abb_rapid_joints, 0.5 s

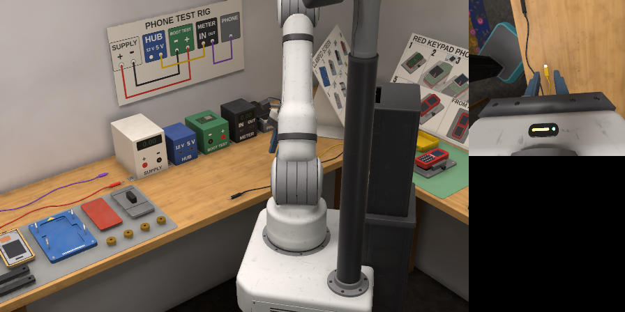R joints 81 28 118 22 48 -143, 184 -400 74, 24 24 -94, 70 -71 0, 28. Torso joints 450. Base. Camera -111 1157 976, 23 -84 -50, -97 -24 -4
MoveAbsJ [81.3,28.5,118.1,21.9,47.8,-142.8], vmax, fine, tool0;
g_MoveTo 27.6;
Set_torso [449.9];
Set_base [0.0,0.0,0.0];

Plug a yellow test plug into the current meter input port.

MoveAbsJ [81.2,30.5,118.0,21.0,46.8,-146.4], vmax, fine, tool0;
Set_base [-0.2,0.0,0.0];
